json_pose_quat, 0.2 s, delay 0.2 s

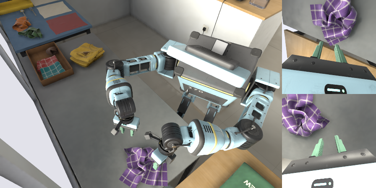R 558 -251 136, 1 -1 -100, 20 -98 1, 38. L 625 -46 151, 18 -7 -98, -94 28 -19, 38. Base. Camera 918 30 954, -57 -32 -76, -49 87 0
{"right": {"position": [0.558, -0.251, 0.136], "rotation": [0.005, 0.995, 0.101, 0.004], "gripper": 0.038}, "left": {"position": [0.625, -0.046, 0.151], "rotation": [0.049, -0.593, 0.800, -0.082], "gripper": 0.038}, "base": [0.000, 0.000, 0.000]}

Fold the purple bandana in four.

{"right": {"position": [0.585, -0.237, 0.130], "rotation": [0.006, 0.975, 0.221, 0.000]}, "left": {"position": [0.626, -0.039, 0.139], "rotation": [0.039, -0.651, 0.755, -0.068]}}
